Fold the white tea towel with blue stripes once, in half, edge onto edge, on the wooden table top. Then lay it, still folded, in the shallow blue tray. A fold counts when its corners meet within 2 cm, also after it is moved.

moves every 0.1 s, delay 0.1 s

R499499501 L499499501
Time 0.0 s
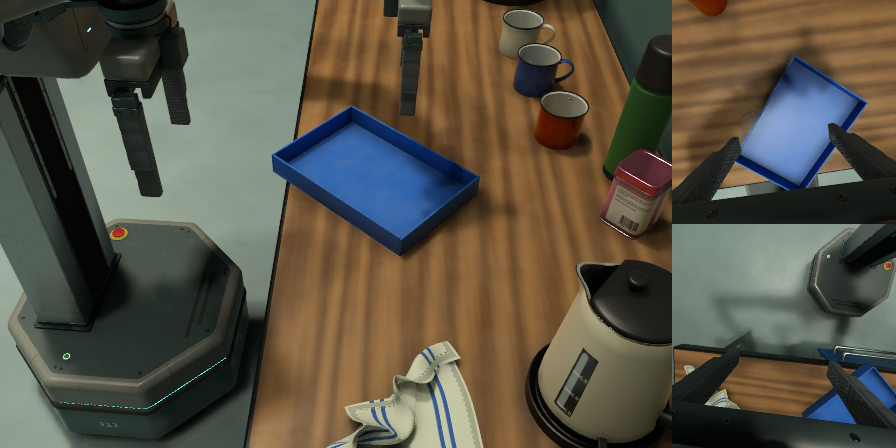C545 R449636416500600500507500600128e379575369 L529660490500600500493500400128e492604566

hold
R500499499500502499500
R502499496501505499500
R504500492501509498500
R506500488502514498500
R508501484503519497500e494512496
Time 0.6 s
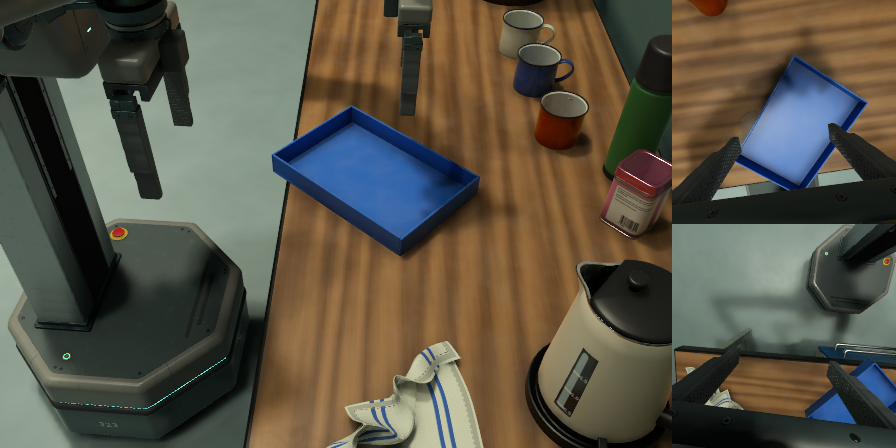C545 R450636415501600501512499599128e378576369 L529660490500600500493500400128e492604566

R510503480504523497500e493515495
R512505475505527497500e492519494
R514507471505530497500e493524493
R515509468506533497500e494527493
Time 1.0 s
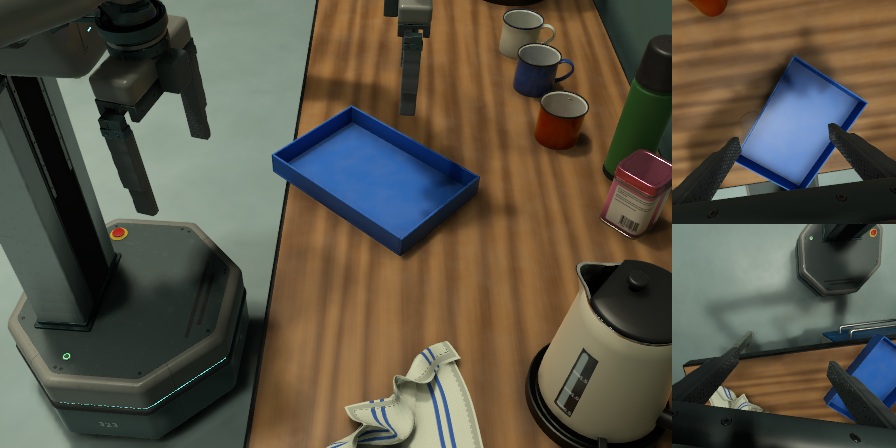C545 R453637409504600505534494594128e375581367 L529660490500600500493500400128e492604566

R517512465507536498500e494531492
R517516463508539498500e497533493
R519520462509542499500e500536493
R519524462509543501500e503539493
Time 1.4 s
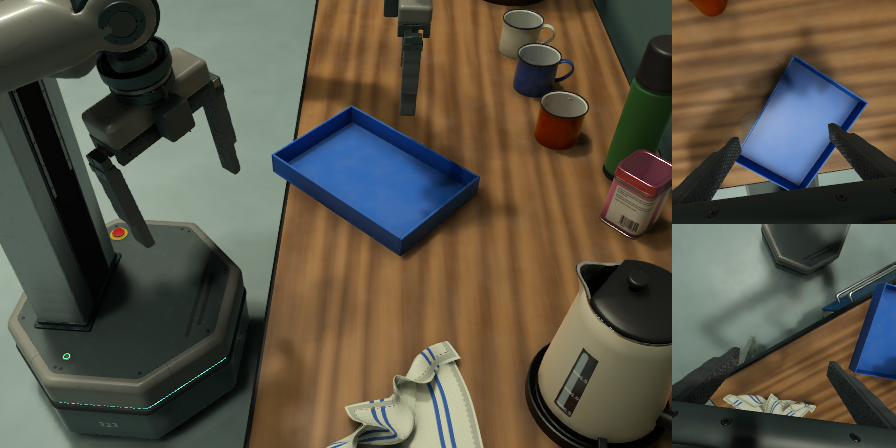C545 R459641398510599510567486573128e373591365 L529660490500600500493500400128e492604566

R521528462510544502500e508540494
R522533463510544504500e514541495
R523537466510545505500e518542496
R525539469509545506500e522544497
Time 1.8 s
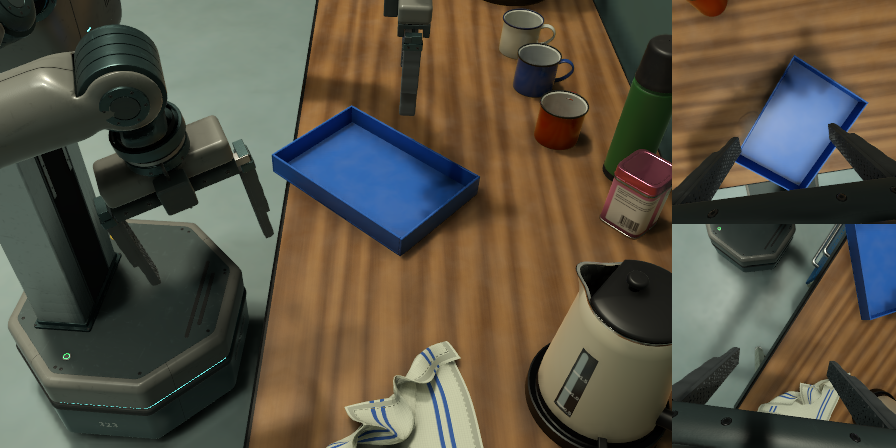C545 R466649385514598516593482531128e375603363 L529660490500600500493500400128e492604566

R526541473508544507500e527543499 Le498499497
R528542476507543509500e531539500
R530542480507543510500e537536502
R534542482506544511500e543533504
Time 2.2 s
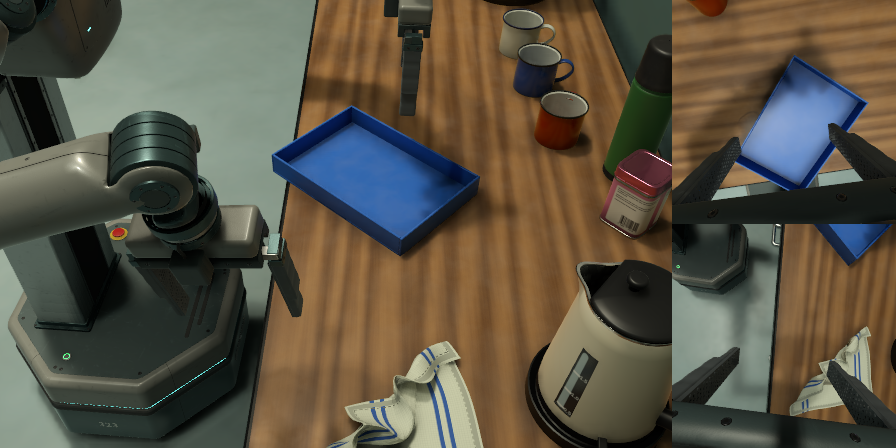C545 R474662376515597519598488484128e381615362 L529660490500600500493500400128e492604566

R536541486504542511500e545529506
R535536489502539511500e544524508
R533531492500536510500e544519509
R531526493498534510500e543514510
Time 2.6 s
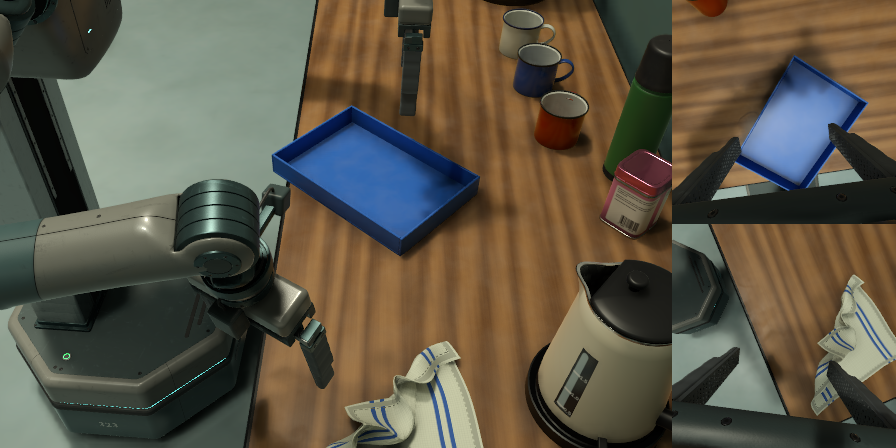C545 R485675370511597519580503441128e394625364 L530660490500600500493500400128e492603566

R530522494497532509500e543507510
R529517494496530508500e541505511
R528512494495528507500e539501511
R525508495494525506500e537498511
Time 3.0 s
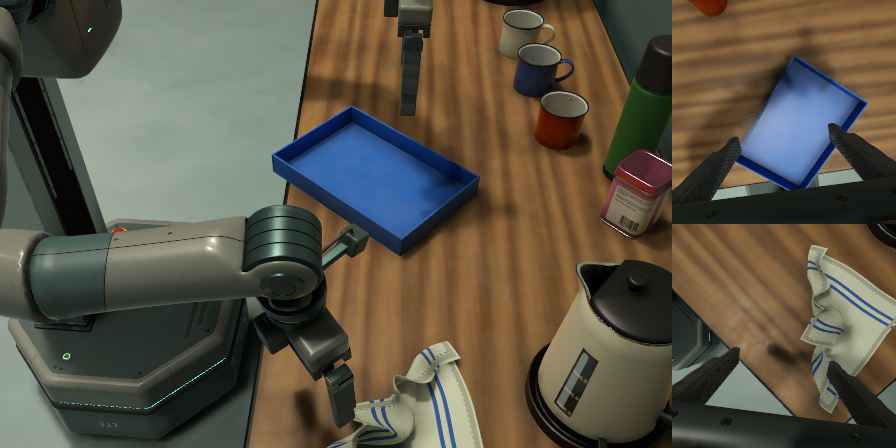C545 R494683368507599515556509418128e407628367 L530660490500600500493500400128e492603566

R523505495493522505500e534497511
R520502495493520504500e530495510
R517500495494518503500e528497510
R514498495495515503500e522495509
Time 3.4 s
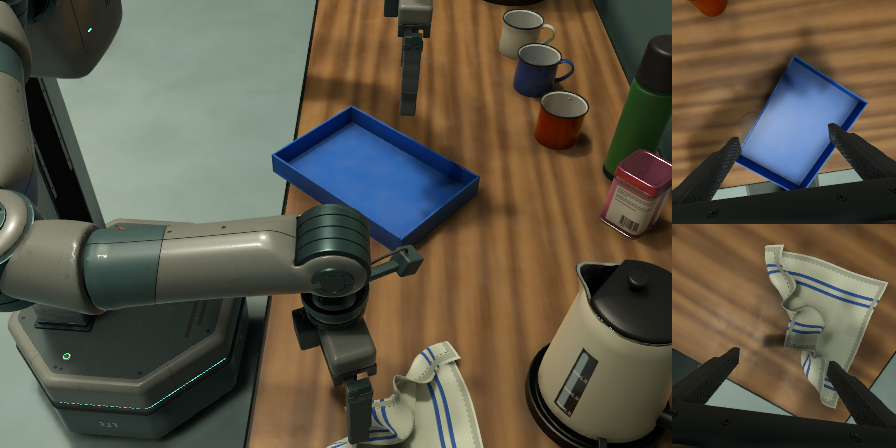C545 R504686366502600507528506404128e417627370 L530660490500600500493500400128e492603566

R511497496496512502500
R508497497496509501500
R505497498
R502498500498503500500
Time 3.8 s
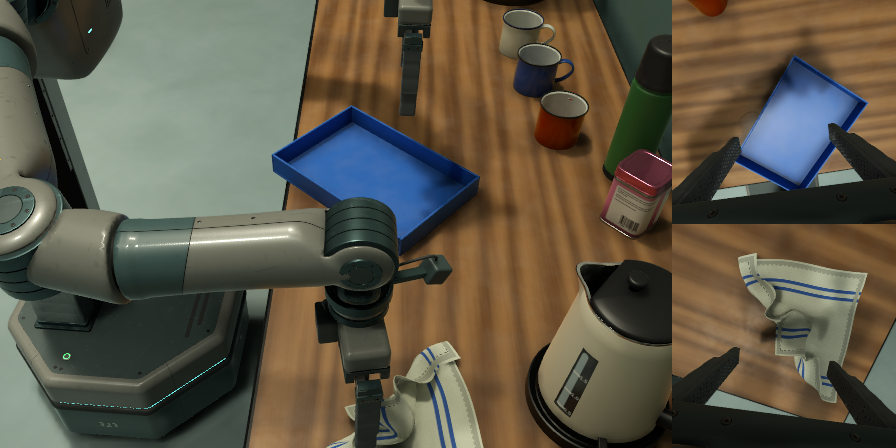C545 R508686365500600502513502401128e423625372 L530660490500600500493500400128e492604566

hold
hold
hold
hold
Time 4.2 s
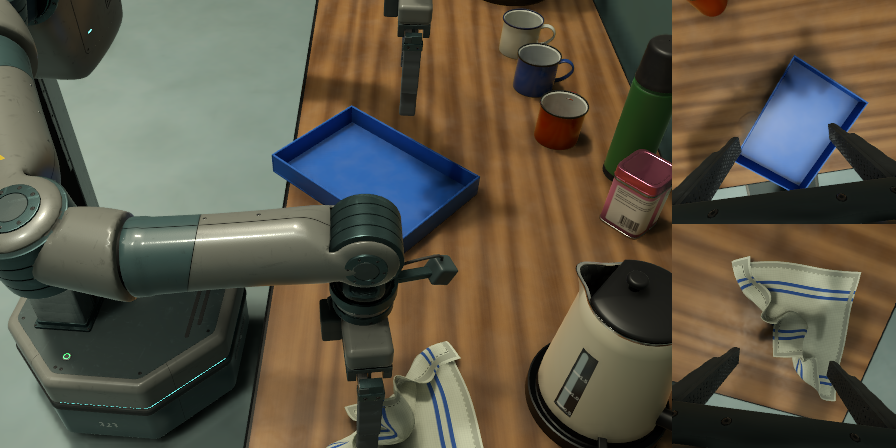C545 R509686364500600500511500401128e424625373 L529660490500600500493500400128e492604566

hold
R499498502
R498497502
hold
R498497502
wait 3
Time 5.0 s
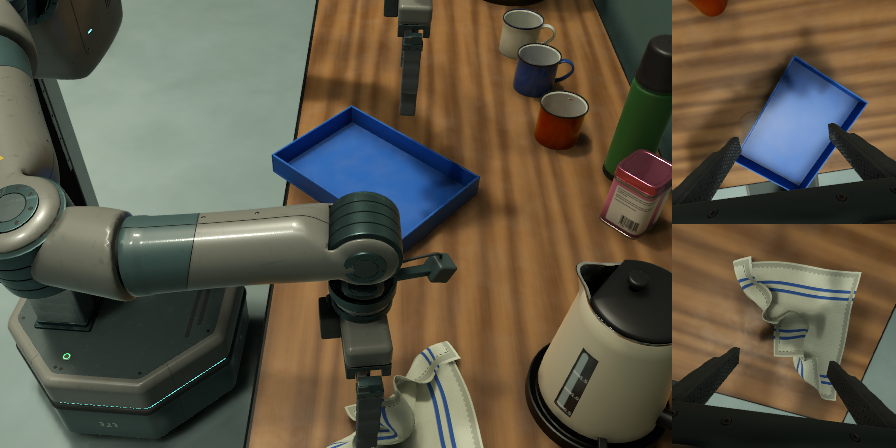C545 R509686365500600500511500401128e423625372 L529660490500600500493500400128e492604566

R498506504500500500460
R497513507500500500460
R497521507500500500460
R497524505500500500460
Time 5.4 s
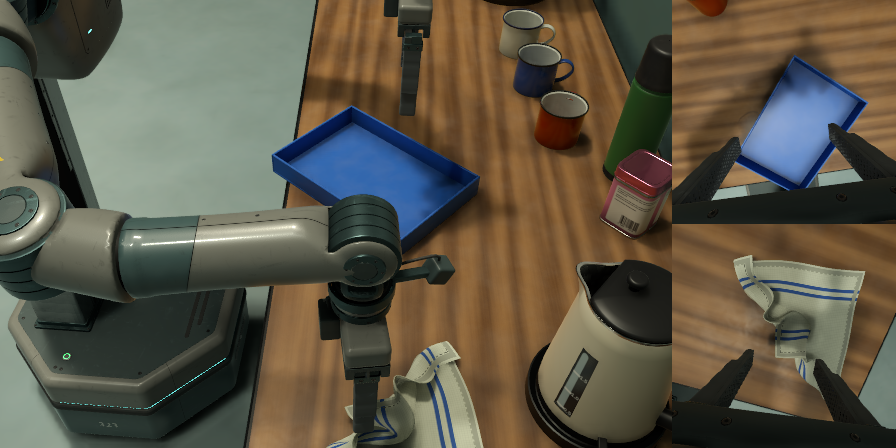C545 R508687365500600500511500401088e423626372 L529660490500600500493500400128e492604566

R498526503500500500460
R499526502500500500460
R499525501500500500467
R499524501
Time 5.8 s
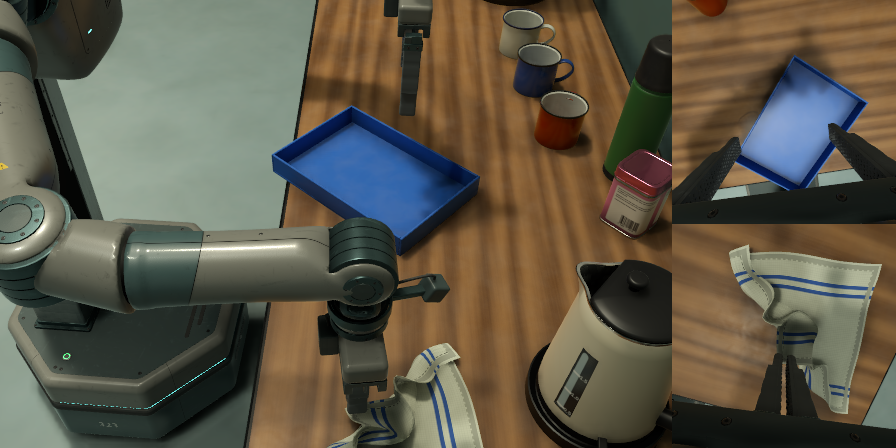C545 R508697366500600500511500401000e423629373 L529660490500600500493500400128e492604566

R499520501
R499516501
hold
R499504500
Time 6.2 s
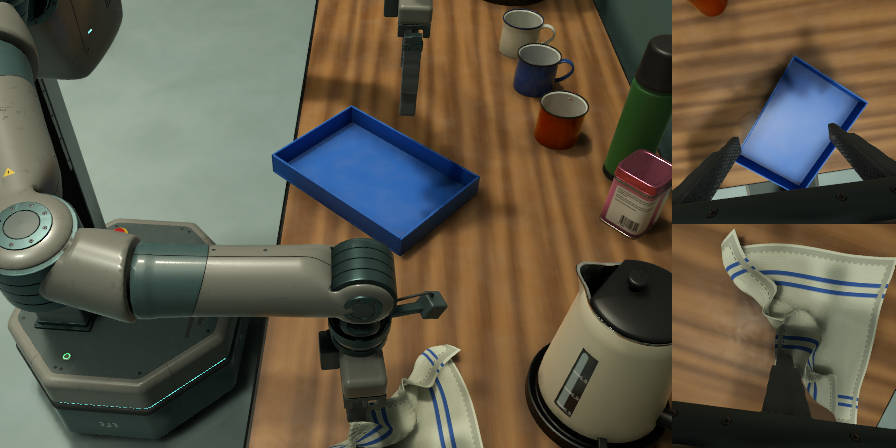C545 R508703366500600500511500401000e423632373 L529660490500600500493500400128e492604566

hold
R499499501
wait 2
R499499501
R499501501
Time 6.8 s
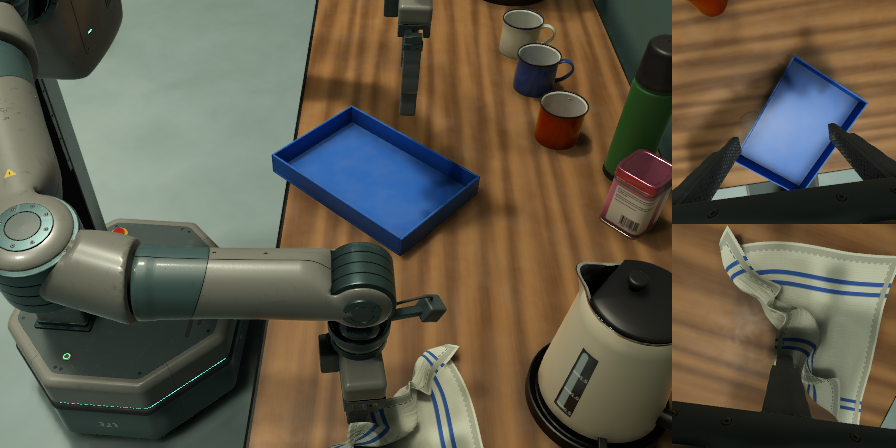C545 R508705366500600500511500401000e423632373 L529660490500600500493500400128e492604566

R499502501
R499503501
R499503501
R499498501
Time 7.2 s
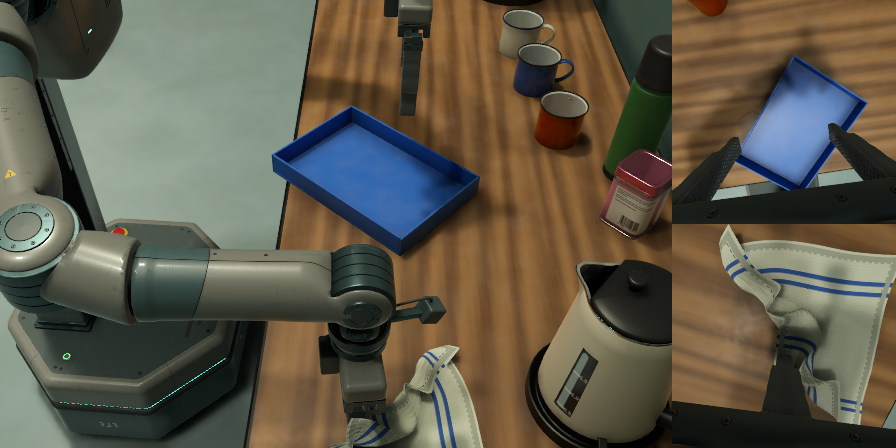C545 R508705366500600500511500401000e423632373 L529660490500600500493500400128e492604566

hold
hold
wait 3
R498499502
R495499505
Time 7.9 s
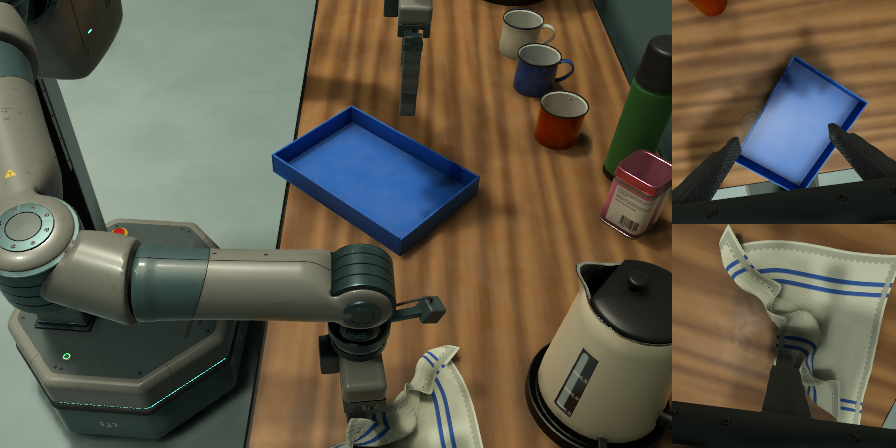C545 R508705366500600500511500401000e423632373 L529660490500600500493500400128e492604566

R491499509
R487499513
R485499516
R483499519
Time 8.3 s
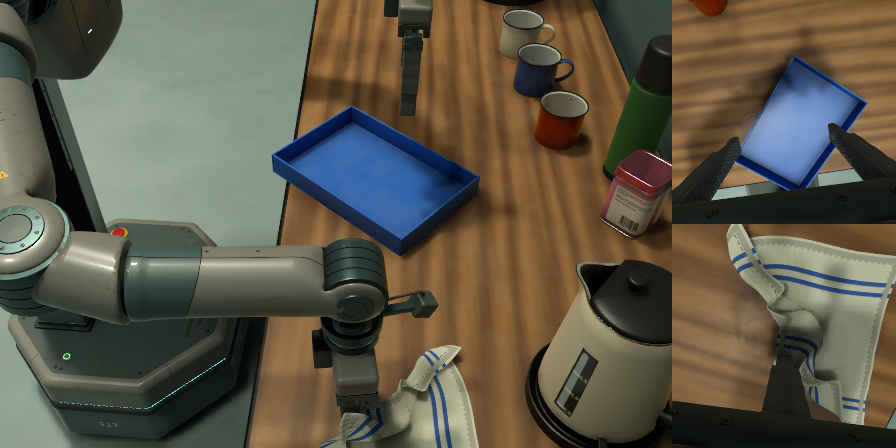C545 R505705369500600500511500401000e421632372 L529660490500600500493500400128e492604566

R481499521
R479499523
R477499524
R476499525
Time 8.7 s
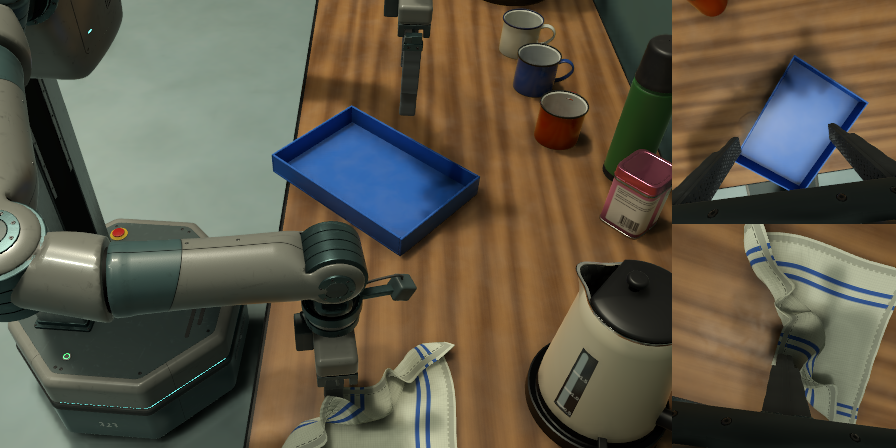C545 R500705375500600500511500401000e415631370 L529660490500600500493500400128e492604566

R475499526
R475499526
R476499526
R477499525
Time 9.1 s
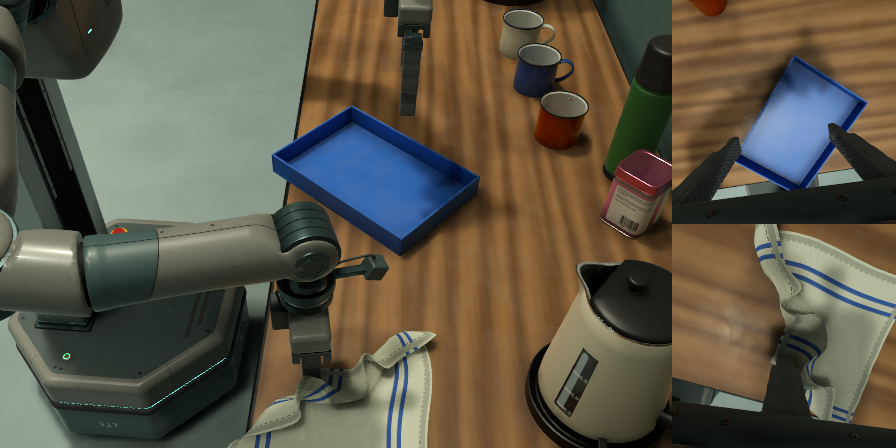C545 R492705383500600500511500401000e409630368 L529660490500600500493500400128e492604566

R478499524
R479499522
R481499520
R484499517
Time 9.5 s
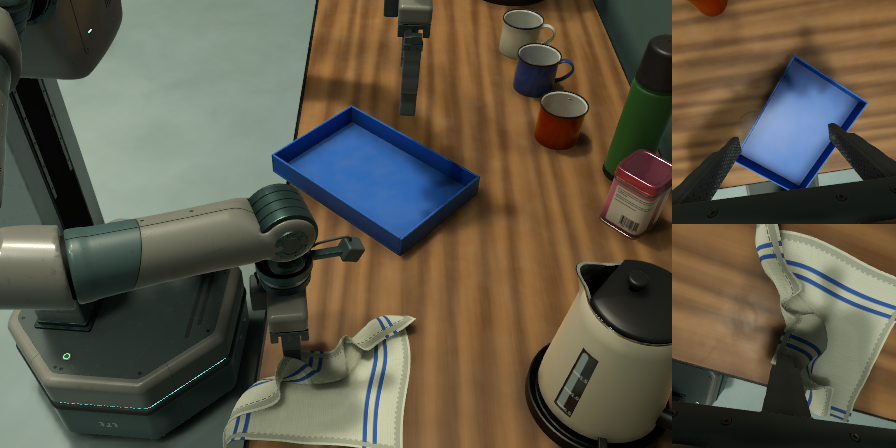C545 R485705390500600500511500401000e404629366 L529660490500600500493500400128e492604566

R486498515
R491491510
R496481504500500500540
R505465493500500499540
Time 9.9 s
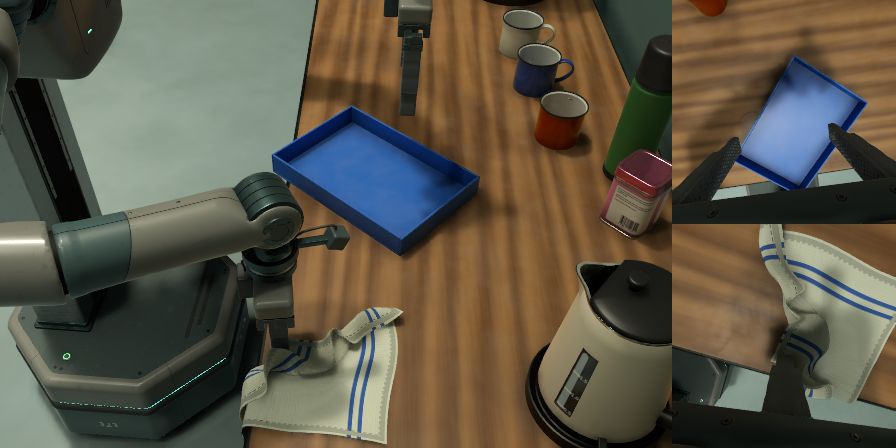C545 R481704394500600500511500401003e401628365 L529660490500600500493500400128e492604566

R512454483500500499540
R521451471501499499540
R527456463501499499522
R532467455
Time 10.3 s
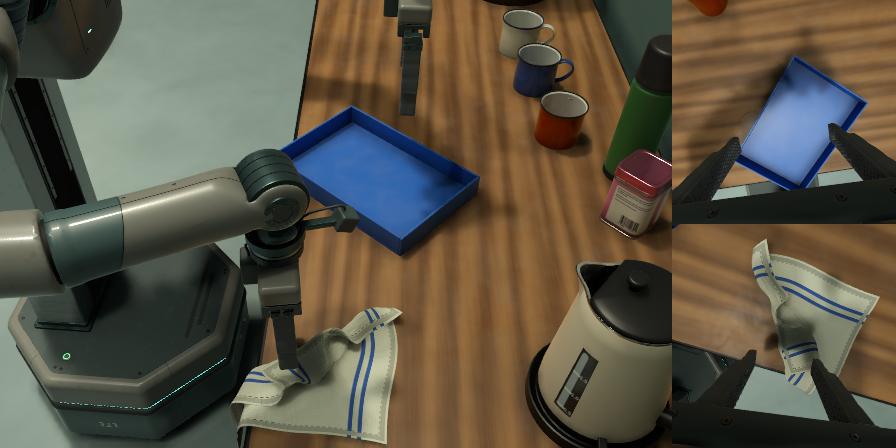C545 R486691388501600501511500401081e402626365 L529660490500600500493500400128e492604566

R536478450500499498500
R538488447500499498500
R539494446500499497500
R539498445500499497500e541502514
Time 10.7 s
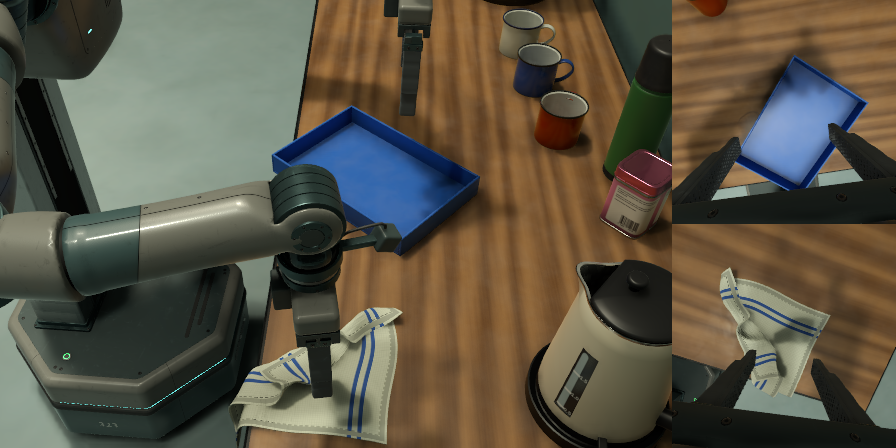C545 R498684372502600502512502401081e410625367 L530660490500600500493500400128e492604566

R539500446e545498517
R536501449499499497500e547499519
R533502454e548498522
R528502460
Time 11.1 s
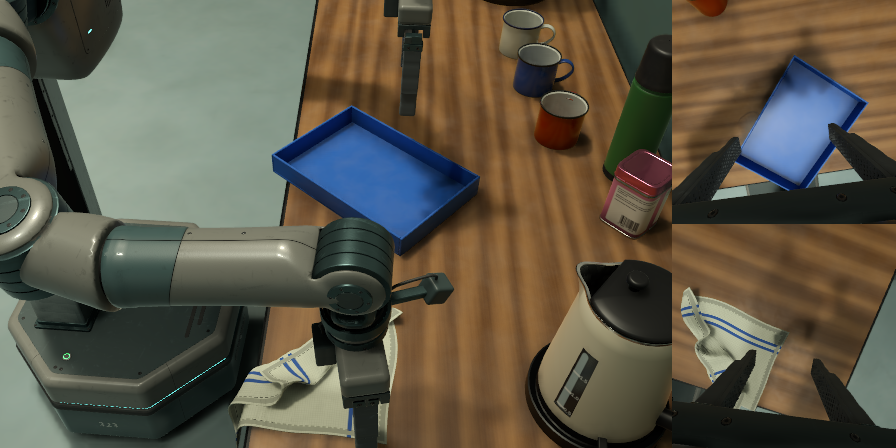C545 R510684355505600504513503401081e422625372 L530660490500600500493500400128e492604566

R522502468499500498500
R514501479
hold
hold
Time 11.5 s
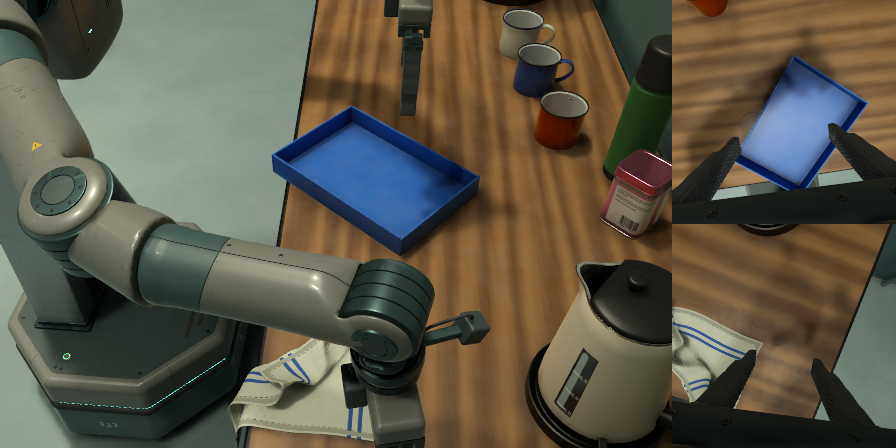C545 R518685345506600504513503401081e435624379 L530660490500600500493500400128e492604566

hold
hold
hold
R494499509499497500460
R488499519499493501460
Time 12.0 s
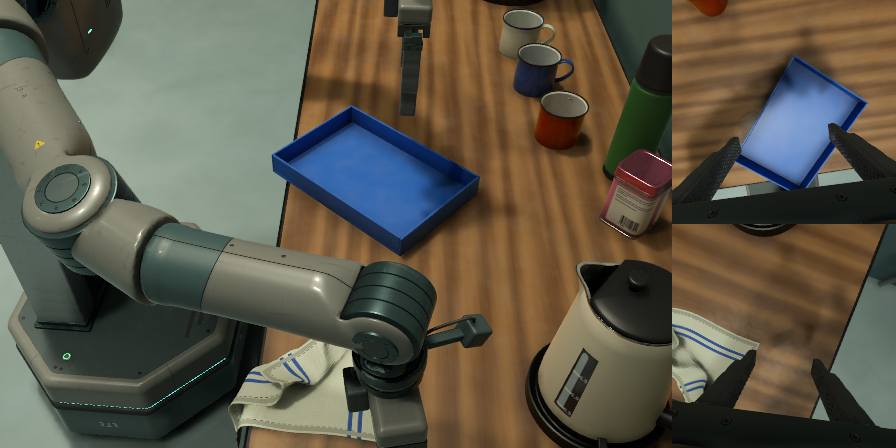C545 R518685345507600503513502401081e436624379 L529660490500600500493500400128e492604566

R480500530499488501460
R475502537499484502460
R472506541499482502500
R472509543499480503500
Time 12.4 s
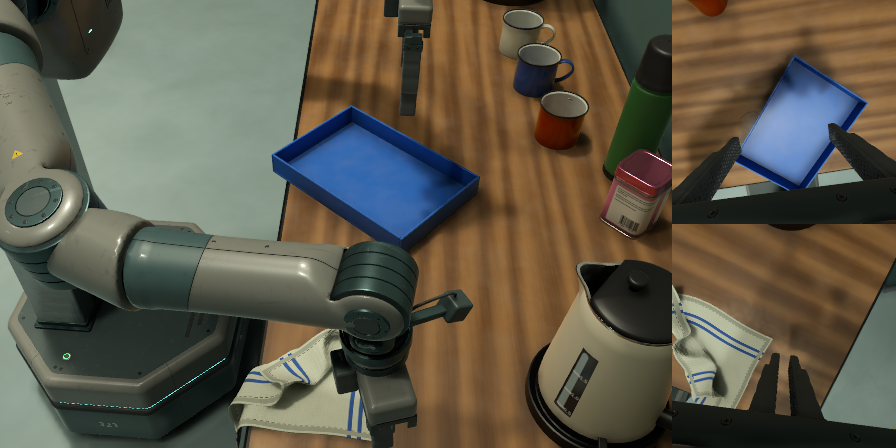C545 R513686352505600502524501403000e428625375 L529660490500600500493500400128e492604566

R474512541499479503500
R476515537499479503500
R478518533499480503500
R480522529499483502500
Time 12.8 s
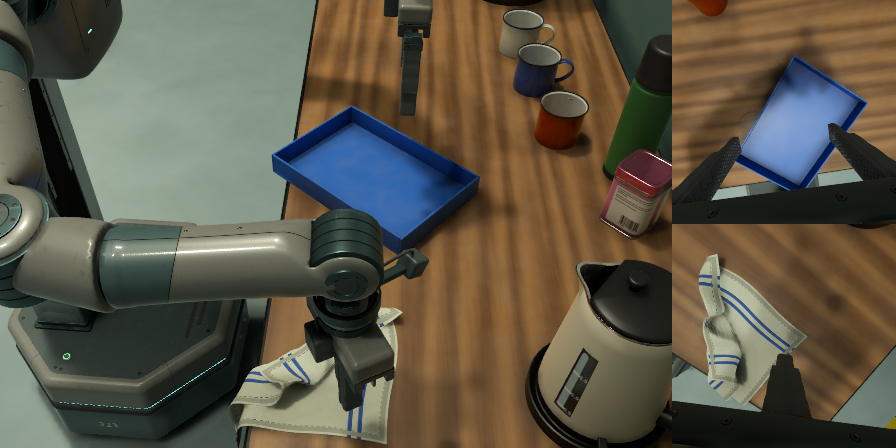C545 R505690364502600501545500411000e418627370 L529660490500600500493500400128e492604566

R484527524500488502500
R488530519
R491527513
R494522508
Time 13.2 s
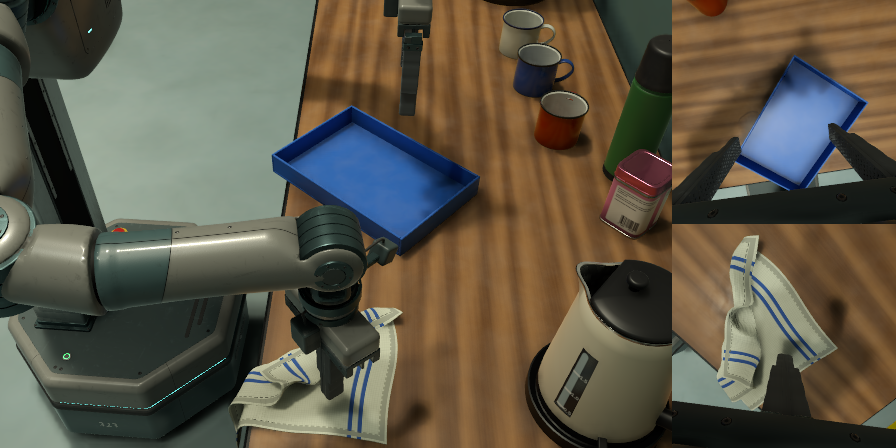C545 R500698372500600500558500419000e414629369 L529660490500600500493500400128e492604566

R496513505
hold
hold
hold
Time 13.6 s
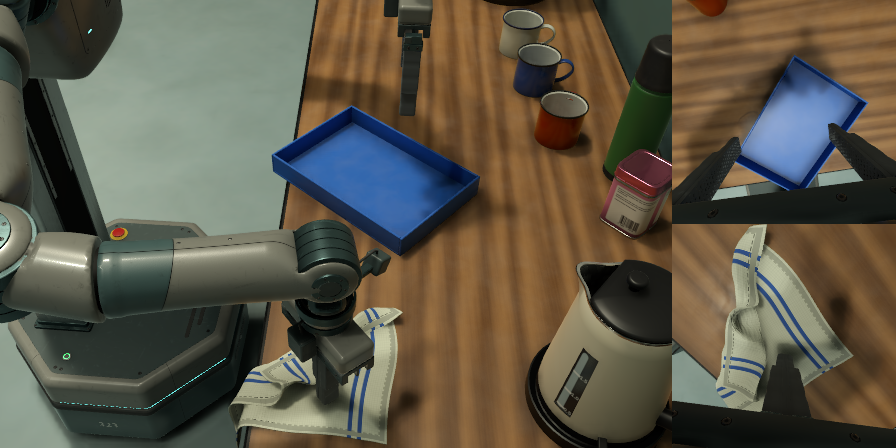C545 R498704374500600500559501419000e413631369 L529660490500600500493500400128e492604566

hold
R499499501
R499501501
R500502501
R500503501
R500503501
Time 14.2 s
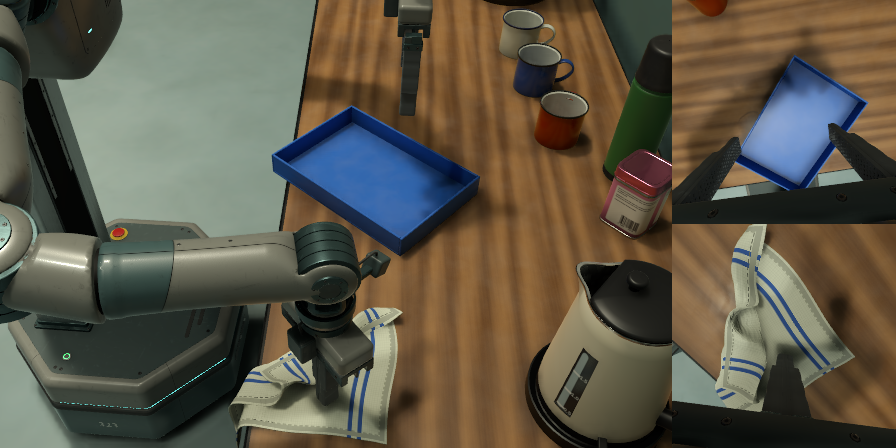C545 R498705374500600501559501419000e413631369 L529660490500600500493500400128e492604566

R499503501
R499503501
R499498501
hold
hold
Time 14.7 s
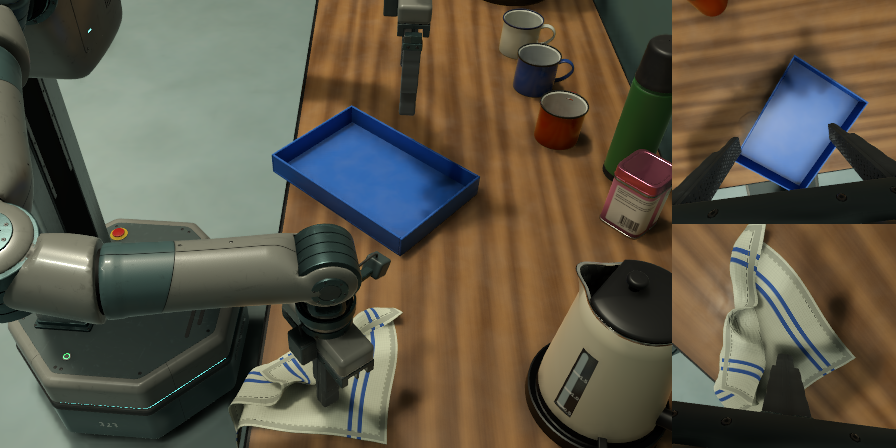C545 R499706374500600500558500419000e414632369 L529660490500600500493500400128e492604566

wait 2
R499499501
R500499500
R504500499
R510500497
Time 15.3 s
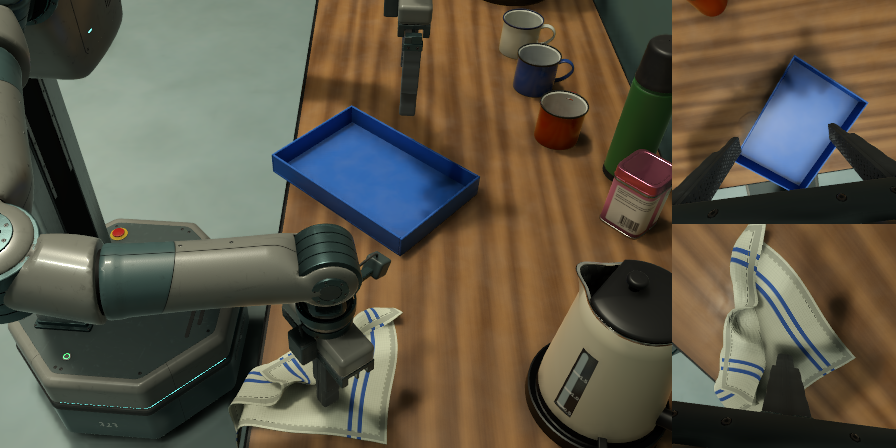C545 R499705374500600501559501419000e414632369 L529660490500600500493500400128e492604566

R515500495
R519500494
R522500492
R525500491
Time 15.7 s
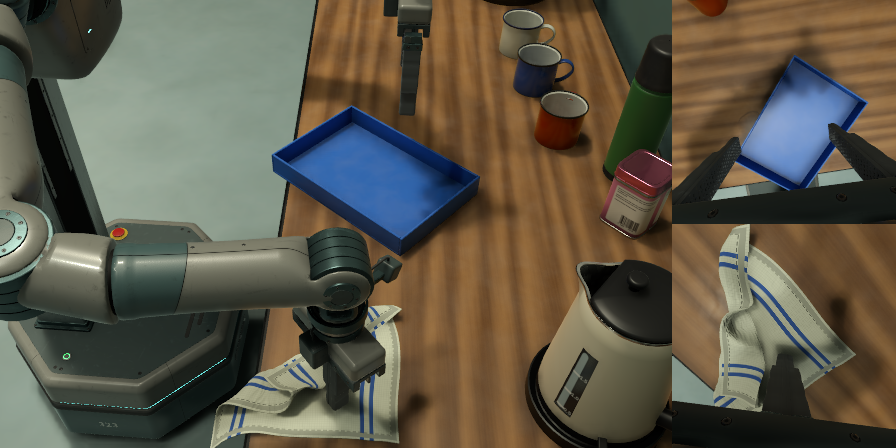C545 R503706372500600501558501419000e418633371 L529660490500600500493500400128e492604566

R526500491
R528500490
R528500490499500499500
R528500490
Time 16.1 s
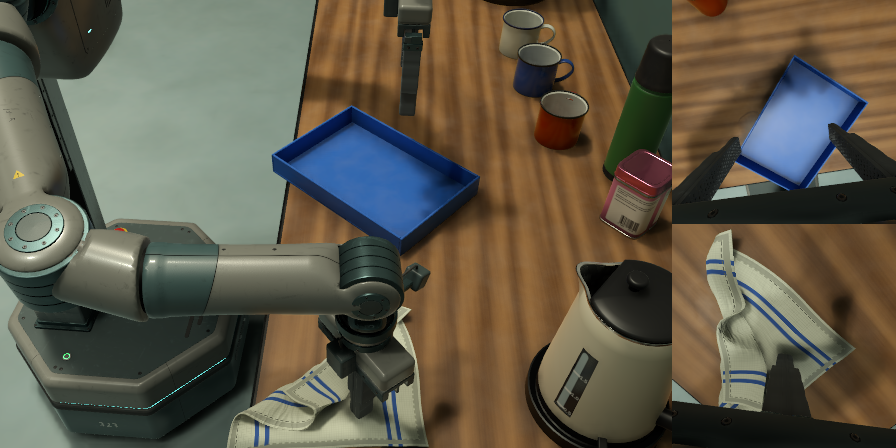C545 R511706369499600501558501419000e426634375 L529660490500600500493500400128e492604566

R528500490
R527500491
R525500491
R522500492
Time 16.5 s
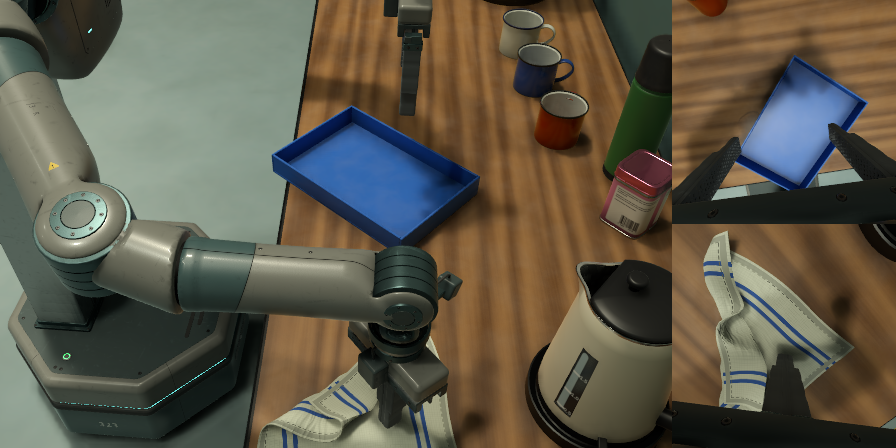C545 R519706366500600501558501419000e436634381 L529660490500600500493500400128e492604566

R519500493
R515500495
R510500497
hold
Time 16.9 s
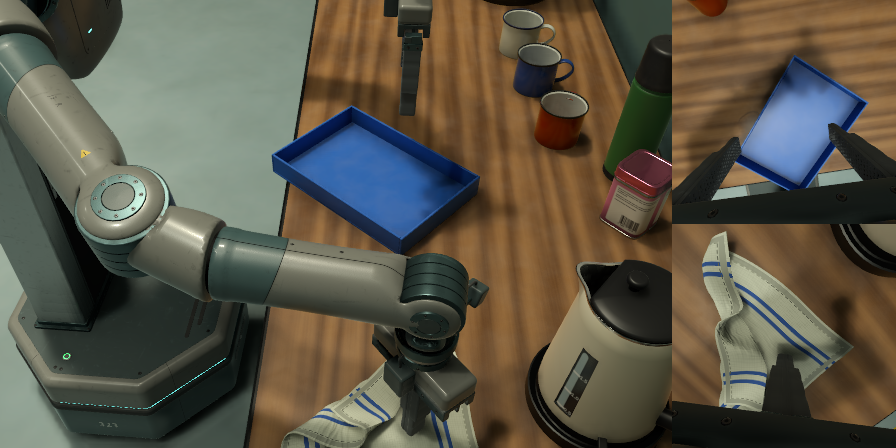C545 R527706364500600501558501419000e445633387 L529660490500600500493500400128e492604566

hold
hold
hold
R497499503503500502507
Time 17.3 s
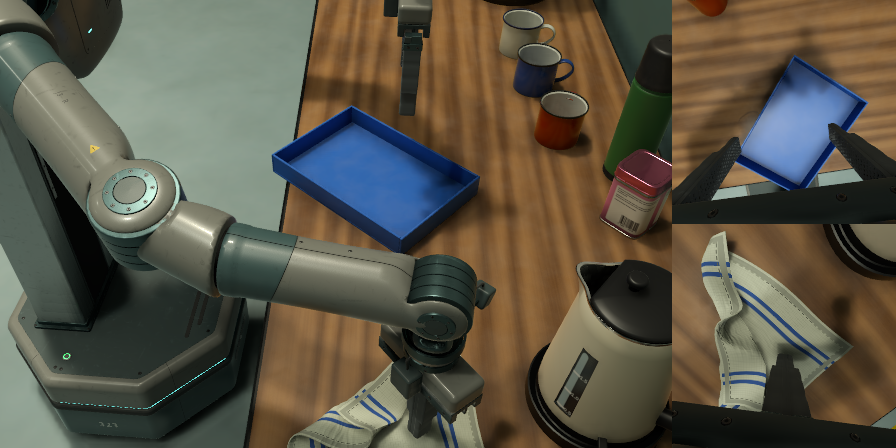C545 R528706363500600500558500419000e447633388 L529660490500600500493500400128e492604566

R495499506505500504521
R493499510505500504500
R491499513503500503523
R488499516
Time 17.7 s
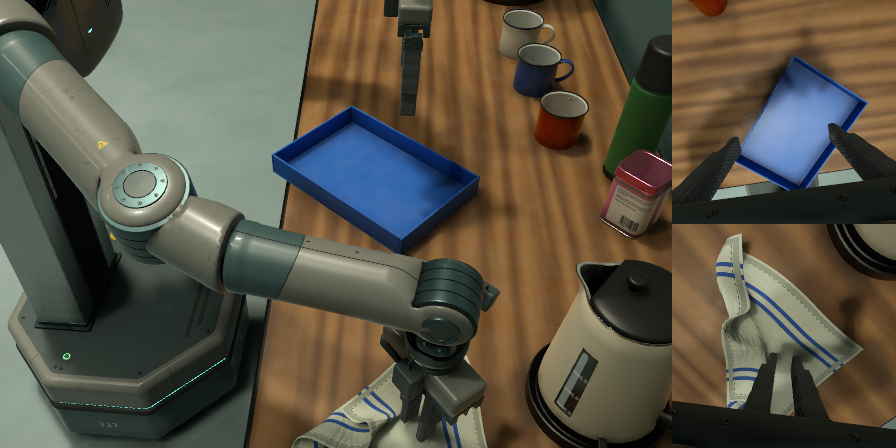C545 R528705365497600505558506419036e449632390 L530660490500600500493500400128e492604566

R486499517501500500526
R485499518
R486499518501500500526
R487499518
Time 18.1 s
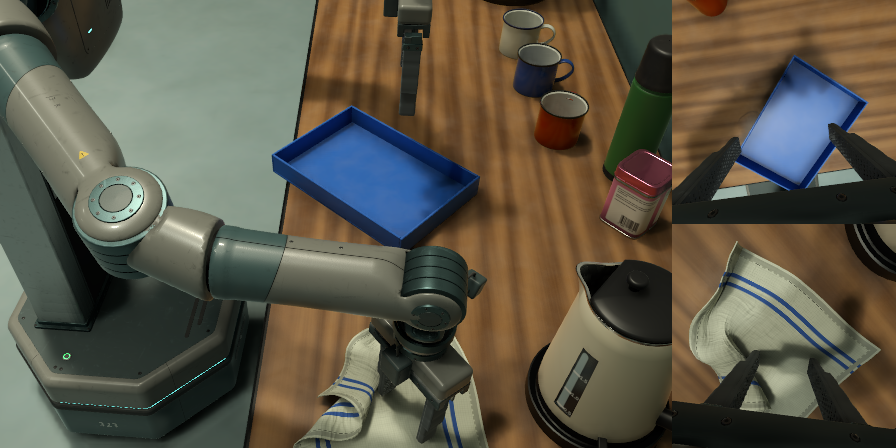C545 R524705369497600505558506419070e443633386 L529660490500600500493500400128e492604566

R487499517501500501521
R488499516
R489499514501500501510
R492499510
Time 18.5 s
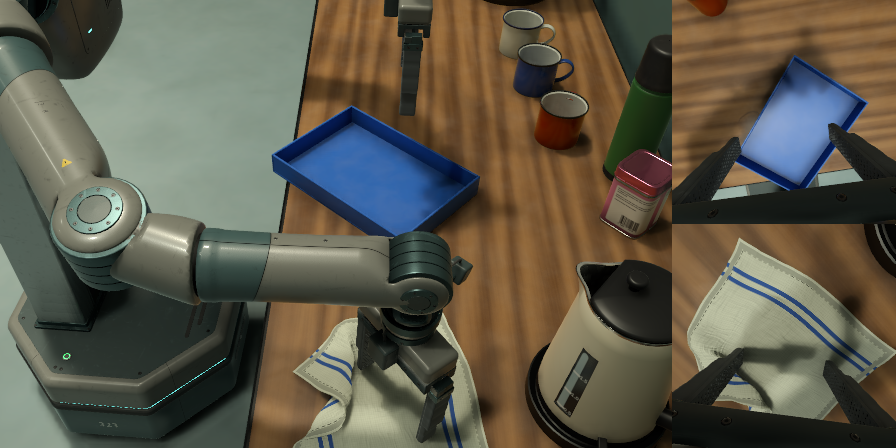C545 R520704374497600505558506419127e438634382 L529660490500600500493500400128e492604566

hold
hold
hold
hold
R498491502501500500490
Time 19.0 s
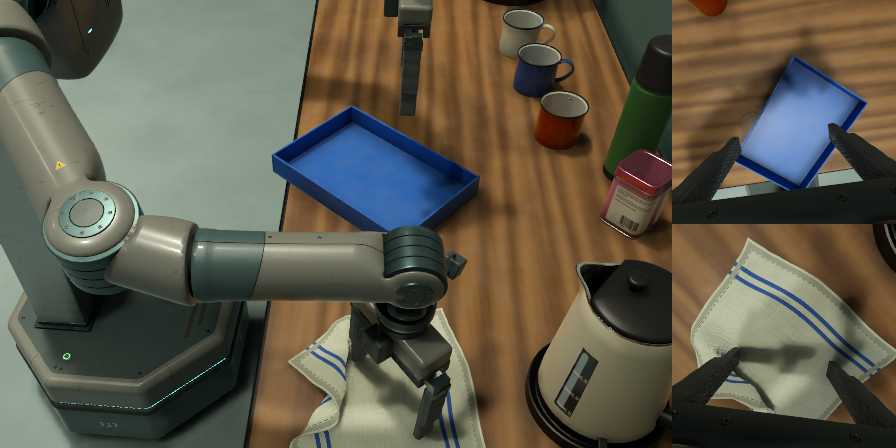C545 R519704376496600505558506419127e437634381 L529660490500600500493500400128e492604566

R497482501501500500490
R494471496500503500460
R487466489500506500460
R477473478499510500460
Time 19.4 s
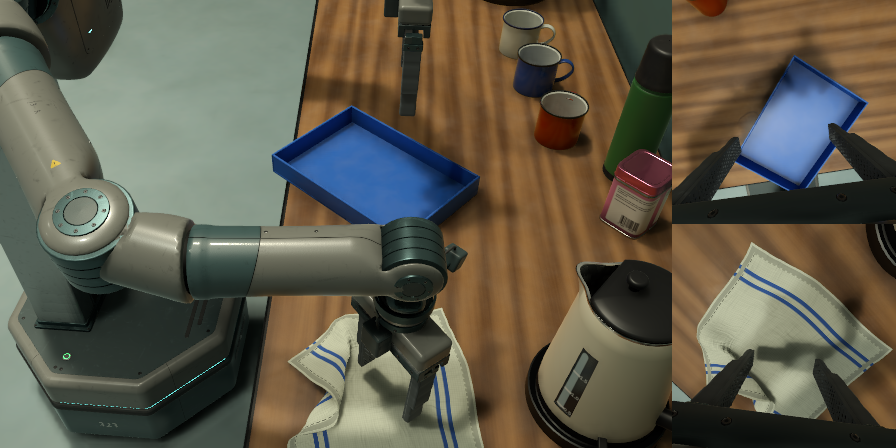C545 R518699375496600506557507418077e436633380 L530660490500600500493500400128e492604566

R470483468500512500460
R467498466500510500460
R470508469500506500460
R478517478500502500465
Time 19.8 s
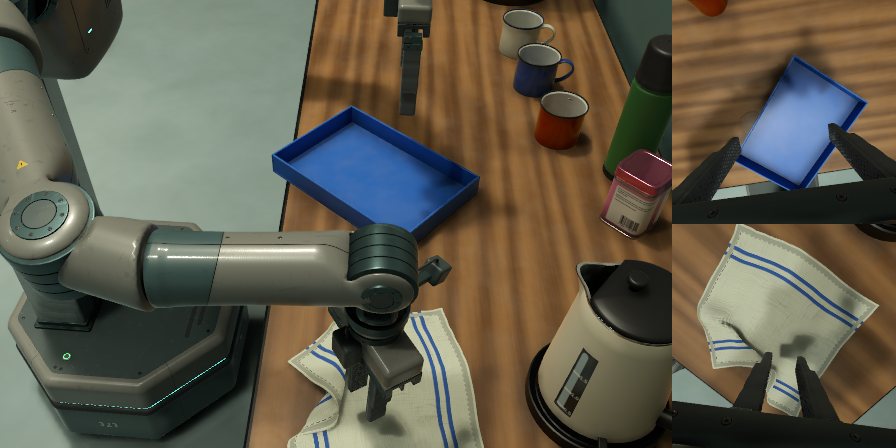C545 R510695365497600506548506412020e428630376 L529660490500600500493500400128e492604566

R486522487
R493523494
R496521498
R498516500
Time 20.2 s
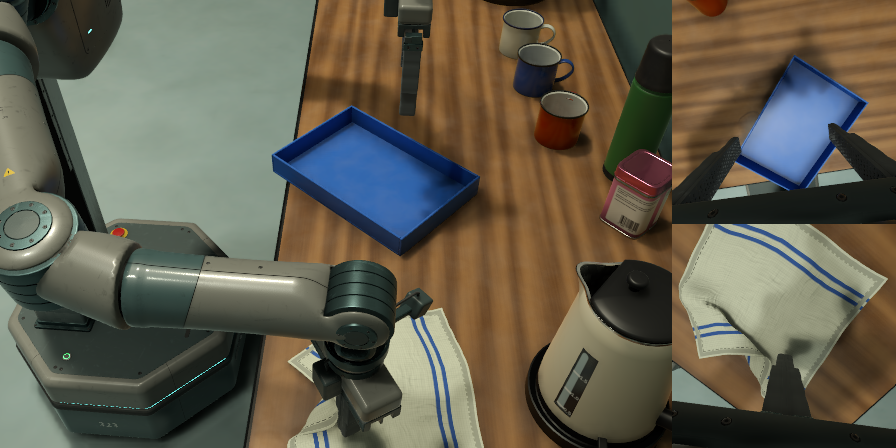C545 R506701361497600506547507412000e424631373 L529660490500600500493500400128e492604566

R498511501499500500510
R497505504499500500507
R496501507500500500511
R494500511500500500500
